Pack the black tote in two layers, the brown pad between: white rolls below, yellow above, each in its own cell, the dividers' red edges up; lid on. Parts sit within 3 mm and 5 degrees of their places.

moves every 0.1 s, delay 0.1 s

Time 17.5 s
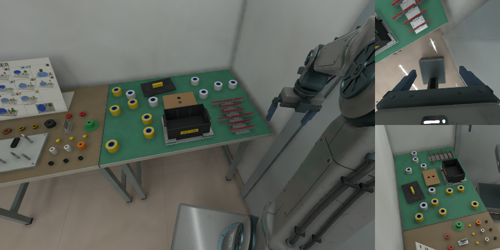C549 R589616354500600500599500483110e552522283

hold
R500497500
R500490500e500491500
R500482500e500482500
R500478500e500478500
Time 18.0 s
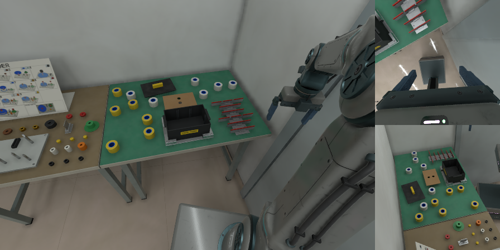C549 R589615354500600500599500483110e552523282

R500480500e500479500
R500485500e500482501
R500493500e500490501
hold
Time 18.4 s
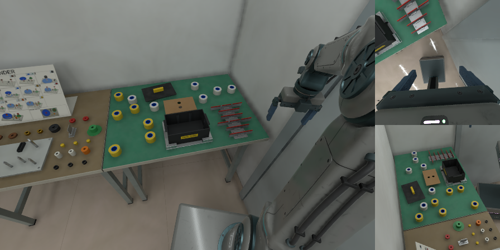C549 R589616354500600500599500483110e552522283

hold
hold
hold
B500500501
B500500508
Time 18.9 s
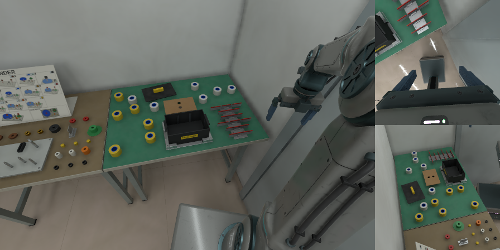C549 R589616354500600500599500483110e552522283

B500500522
R499500500 B500500540
B500500554
B500500563
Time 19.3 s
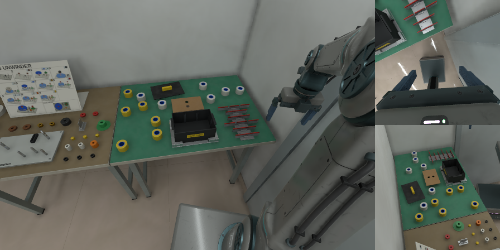C549 R589616354500600500599500483110e553522282

B500500569
R499500500 B500500571
B500500570
B500500564
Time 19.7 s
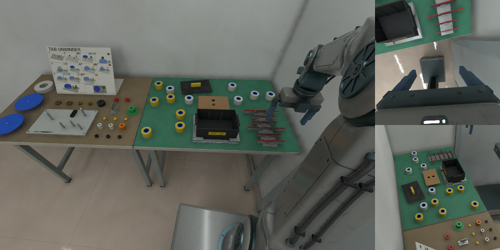C549 R588616354500600500599500483110e553522282

B500500554
R501499500 B500500541
B500500526
R502500499 B501500511
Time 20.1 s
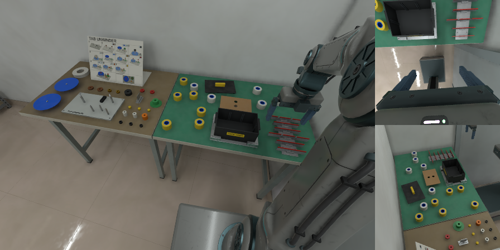C549 R589615354500600500599500483110e552522282

B507500501
B518500498
B531500498
B543500499
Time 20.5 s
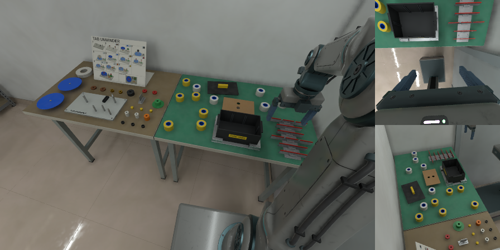C549 R589615354500600500599500483110e552522281

B553500499
B559500500
B563500500
B563500500
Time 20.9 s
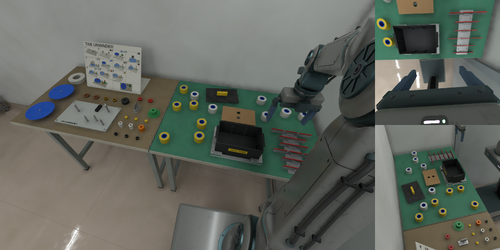C549 R589616354500600500599500483110e551522279

B560500499
B554500499
B546500499
B535500500
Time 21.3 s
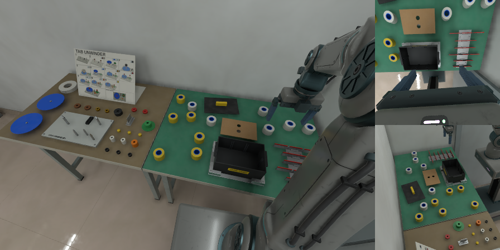C549 R589616354500600499599500483110e551522280

B523500500
B510500500
hold
hold
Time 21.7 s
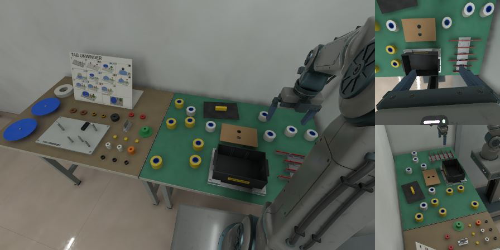C549 R589616354500600499599500483110e552522282

R506500496500505500460 B500500500
R513503493500511500460
R520514488500518500460
R525527484500524500460
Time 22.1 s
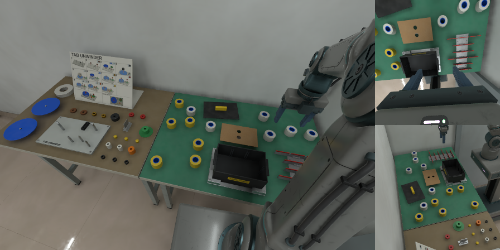C549 R592617351500600500596500472068e552522282

R528536483500528500461
R529540483500531500500
R528541482500532500500
R528541483500531500500
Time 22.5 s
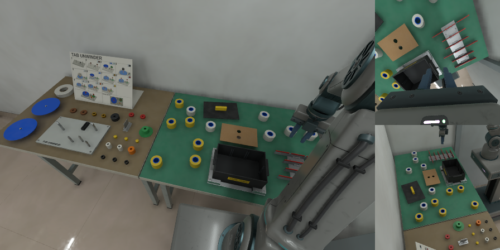C549 R604633344499600499575500434029e557524288

R528541483501531499500
R528541483500531499500
R527540483500531500500
R526539484500530500500
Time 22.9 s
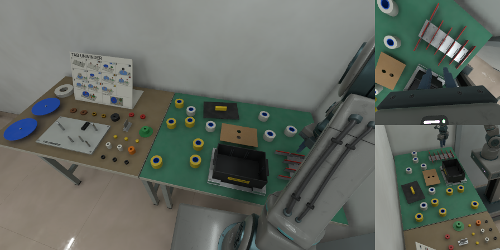C549 R616650337500600500537500407029e565529298

R523537485500527500500
R520533487501524499500
R517529489501521499500
R513525491500518500500
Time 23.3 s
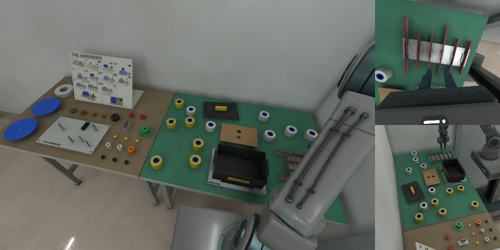C549 R626666331500600500498500400029e576538306

R510521494500514500500
R507518496500510500500
R504514497500506500500
R502510499500503500500
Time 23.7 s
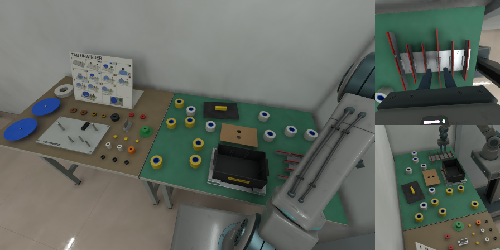C549 R630675328500600500479500402029e582544311

R501505500
hold
hold
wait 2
R499503498
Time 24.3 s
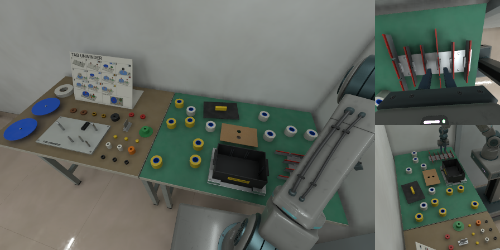C549 R630677328500600500477500403029e584546312

R497506496500500499500
R498509497
R499511499
R500512500
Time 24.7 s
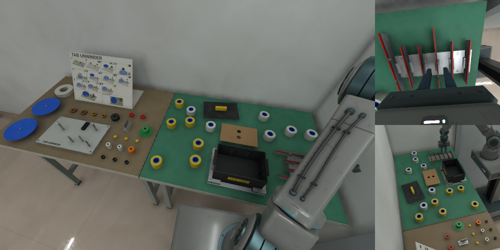C549 R630680327501600500477500403029e585546312

R500512500
R500512500
R500511501
R500508501
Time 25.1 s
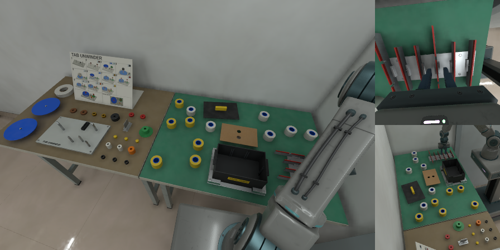C549 R630685327501600500477500403029e588550314

R500505500
hold
hold
R500500500500500500471
hold
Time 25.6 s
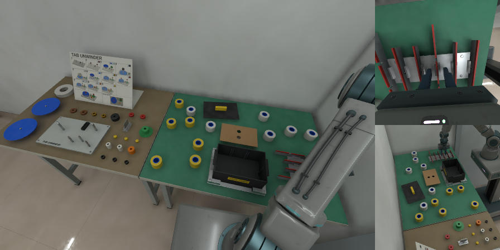C549 R630687327501600500477500403029e589551314

hold
hold
hold
hold
R500490500
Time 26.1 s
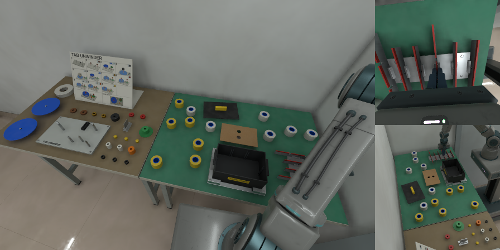C549 R630687327501600500477500403002e589551314

R499479500
R496468500500499500500
R492462502500498500500
R480458505500498500500
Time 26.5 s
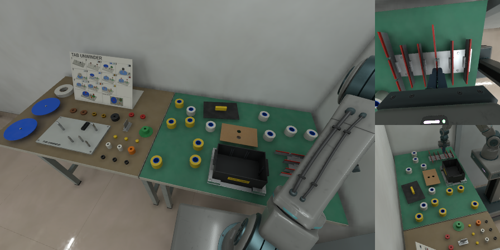C549 R629677327501600500478500402002e584546312

R467458507500497501500
R455465510500497501500
R448474512499497500500
R444482514499496500500
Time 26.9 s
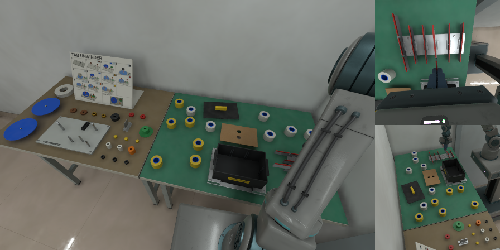C549 R613661331500600501482501402002e568534305

R442486514500496501500
R442489513500497501500
R443490513500497500500
R447492512500497500500
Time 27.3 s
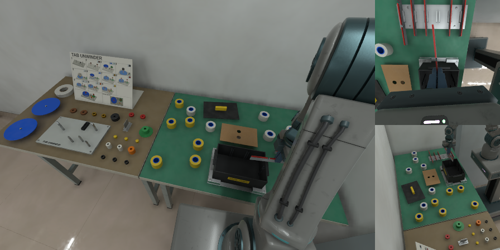C549 R588655337500600500488500401002e552527298

R453494511500497501500
R460497509500498501500
R465500508500498501500
R472504507
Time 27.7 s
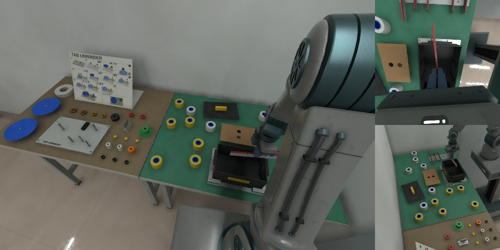C549 R569653341500600500491500400002e544525293

R479507505500499500500
R488508503
R494507501
R498505500
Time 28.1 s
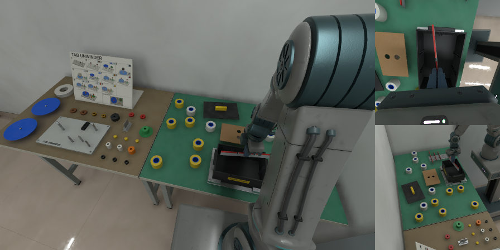C549 R561656343500600500493500400002e541526295

hold
R501500500
hold
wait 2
R497506499
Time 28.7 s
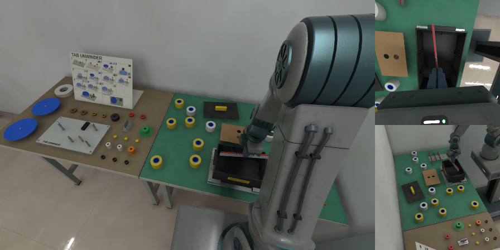C549 R561656343500600500493500400002e540526296

R495512497500499500500
R496514497
R498513499
R499513500
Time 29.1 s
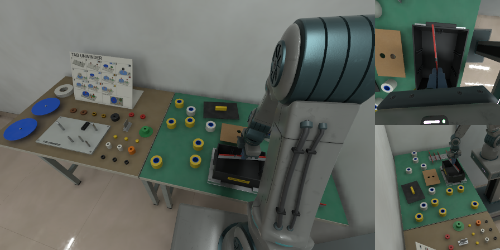C549 R559660342500600500494500400002e540527299

R500512500500501500500
R500507500500505500500
R500503500500508501500
R500501499500510500500
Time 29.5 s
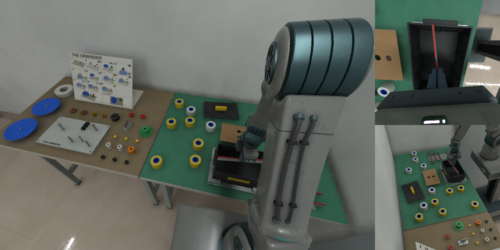C549 R559665342500600500490500400002e540529304

R500501500500510500500
R500502500500506500500
R500504500
R500508500
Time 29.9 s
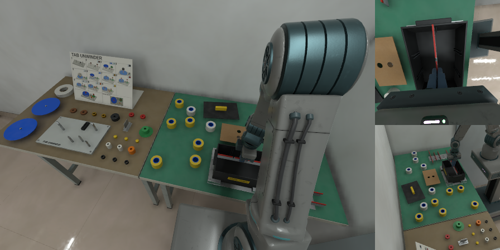C549 R559666342500600500478500402002e540530305

R500512500
R500517500
R500522499
R500525499
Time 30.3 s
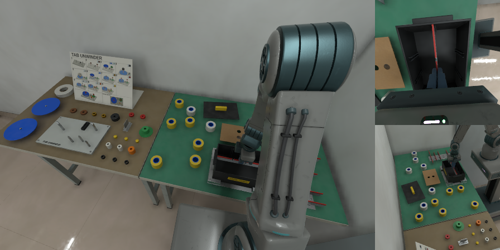C549 R559671342500600500478500402002e541533310

R500525500
R500523500
R500519500
R500514500
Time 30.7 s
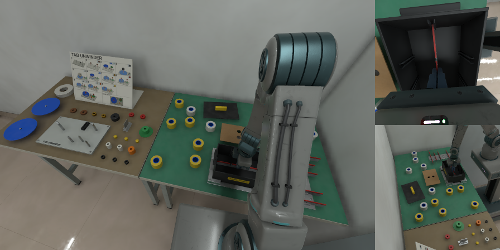C549 R559682342500600500478500402002e546539319

R500509500
R500505500
hold
hold
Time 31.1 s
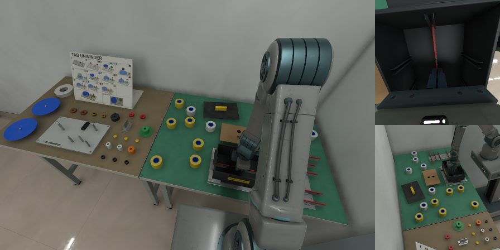C549 R559686342500600500478500402002e548543323

hold
R499500500500500501512
hold
R500500500
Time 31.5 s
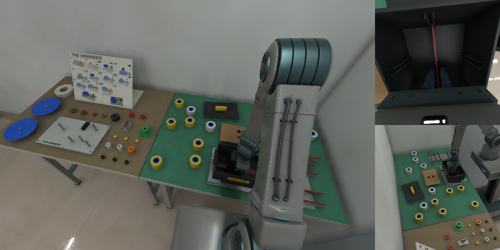C549 R559686342500600500478500402014e548542323

hold
R500495500
R500486500
R501474499500500500516
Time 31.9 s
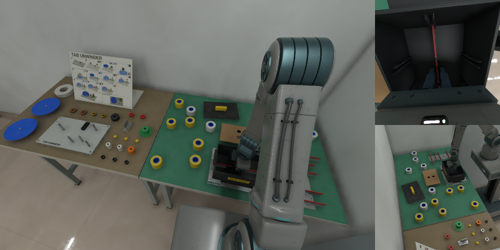C549 R559685342500600500478500402014e548542322

R502464499
R505455497
R510447495
R520448489
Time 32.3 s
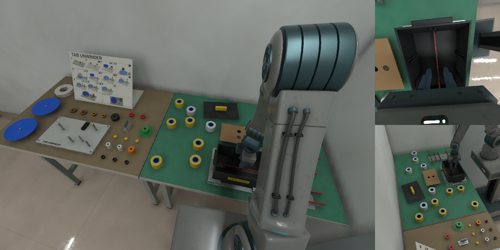C549 R561668341499600500478500402030e542532309

R532456482
R543474477
R549495473
R552511472
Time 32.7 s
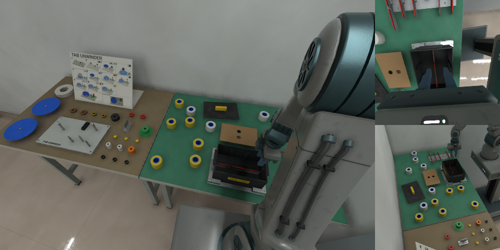C549 R575652333499600501478500402030e544524290

R552520471499501499500
R551523471
R549523472
R546522474500500500500
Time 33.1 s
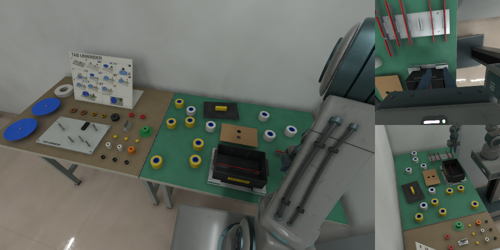C549 R597661320499600500477500403030e556527296

R542521476
R536520479
R530519483
R523518486
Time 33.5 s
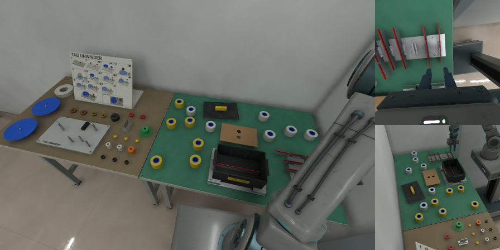C549 R614670311499600500477499403030e573533300

R517517490
R512514494
R506511497
R502507498
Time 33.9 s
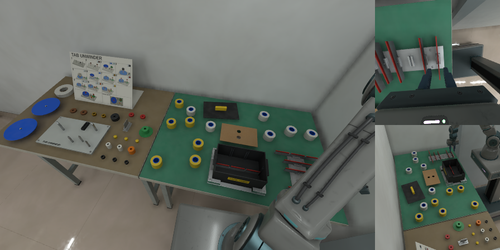C549 R621677307499600500477499403030e583538301

hold
hold
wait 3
R498503499
R497506498500500499500
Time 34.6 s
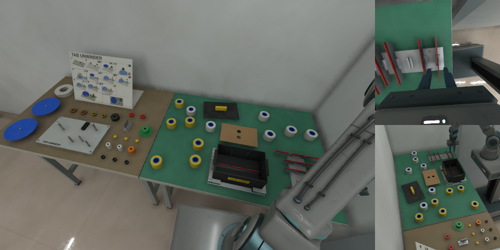C549 R621678306499600500477500403030e585539301

R498508499
R500509500
R501510500
R500510500501500500500
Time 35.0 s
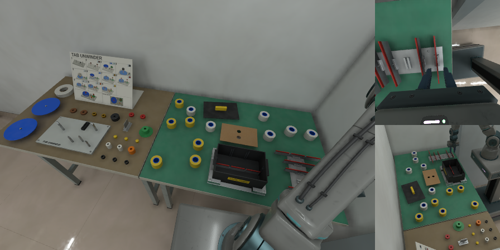C549 R620681306500600500477500403030e588541302

R499511500
R500511500
R500508501
R500504500
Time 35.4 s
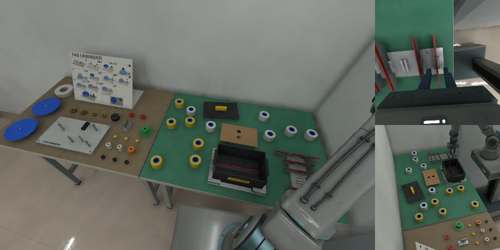C549 R620686306500600500477500403030e592544301

hold
R500501500
R500501500500500500470
R500500500
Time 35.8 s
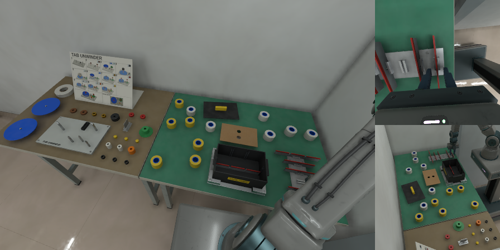C549 R620687306500600500477500403030e593545301

hold
hold
hold
hold
R500491500500499500500
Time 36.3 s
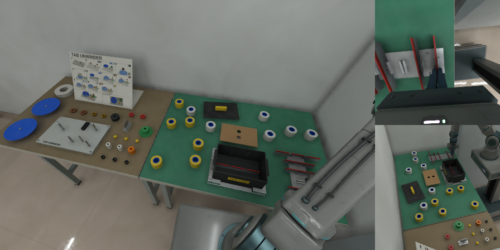C549 R620687306500600500477500403002e593545301

R500480500500497500500
R498470501500493500500
R494463503499488500500
R484459508499482500500
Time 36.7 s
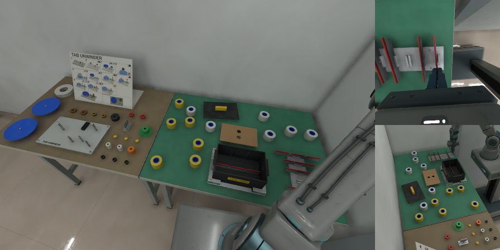C549 R620677306500600501485501401002e587540300

R471459513500478500500
R460466518500475500500
R453475522499475500500
R450485525499475500500
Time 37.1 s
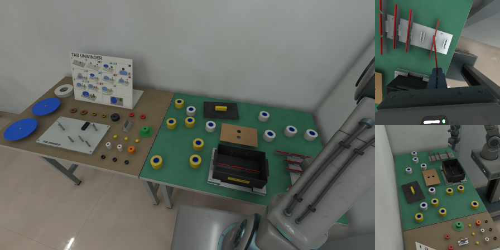C549 R606661313500600501519500402002e568528293

R447491526500474501500
R446493526500474501500
R447494525500475501500
R448494525500476500500
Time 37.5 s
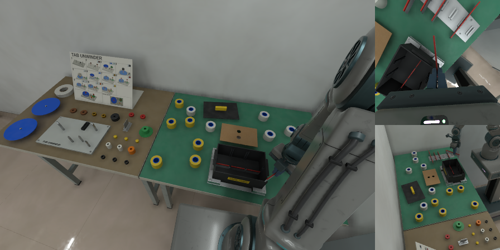C549 R583657324500600500554500416002e555524289

R450495524500476500500
R454497522500478501500
R458499520500481501500
R465501517500484501500
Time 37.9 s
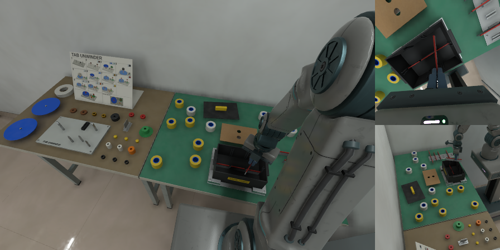C549 R563656334500600499579499439002e548523288

R470503514500486501500
R477506511501489501500
R483509508501493500500
R490509505500496500500
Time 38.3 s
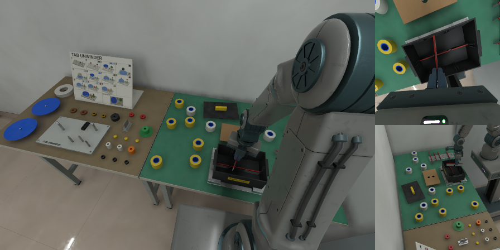C549 R551658339500600500590500456002e544524292

R496508502500498500500
hold
R500501500
hold
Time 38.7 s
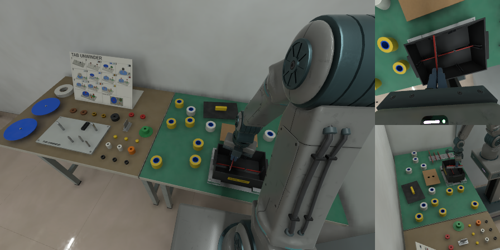C549 R549660340500600500591500458002e543526296

hold
hold
R499505499500499500500
R499510499
R499512499
